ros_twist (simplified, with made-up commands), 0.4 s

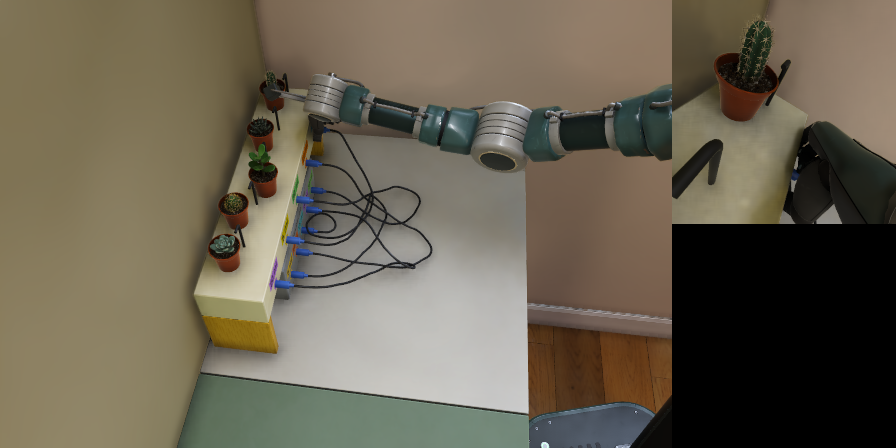R 581 -616 129, 16 -5 -99, -28 -96 0, 3, tips 14 35 106, 18 60 109, 7 45 63, -10 43 56, -22 42 51. Base. Camera 633 420 1134, -4 -61 -79, -99 14 -5

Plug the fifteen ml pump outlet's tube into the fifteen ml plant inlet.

twist: {linear: {x: -0.039, y: 0.008, z: 0.006}, angular: {x: 0.00, y: 0.03, z: 0.00}}
gripper: {position: 0.011}
thumb: {thumb_x: 0.005, thumb_y: -0.009, thumb_z: 0.001}
index: {index_x: -0.003, index_y: 0.019, index_z: -0.002}
middle: {middle_x: 0.000, middle_y: -0.001, middle_z: 0.013}
ring: {ring_x: 0.001, ring_y: 0.002, ring_z: 0.009}
little: {little_x: -0.001, little_y: -0.002, little_z: 0.002}
cmd_vel: {linear: {x: 0.001, y: 0.000}, angular: {z: 0.004}}
